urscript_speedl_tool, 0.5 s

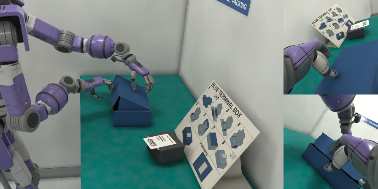R -137 719 1434, 52 78 33, 66 -62 42, 52, tips 15 13 125, 21 80 125, 4 80 125, -12 79 121. L 41 685 1428, 11 98 -15, -86 17 48, 54, tips 16 -12 125, 21 -80 125, 4 -81 125, -12 -81 121. Base. Camera 1646, 3 45 89, 100 -6 0

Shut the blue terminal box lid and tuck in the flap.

speedl(in_tool([-0.001, 0.002, 0.003, 0.00, 0.00, 0.00]), a=5) # right
rq_move(116) # right
set_thumb([0.000, 0.000, 0.000]) # right
set_index([0.000, 0.000, 0.000]) # right
set_middle([0.000, 0.000, 0.000]) # right
set_ring([-0.001, 0.005, 0.001]) # right
speedl(in_tool([0.001, 0.000, 0.001, 0.00, 0.00, 0.00]), a=5) # left
rq_move(112) # left
set_thumb([-0.003, -0.004, 0.000]) # left
set_index([0.000, 0.000, 0.000]) # left
set_middle([0.000, 0.000, 0.000]) # left
set_ring([0.000, 0.000, 0.000]) # left
set_base([0.000, 0.000, 0.000])
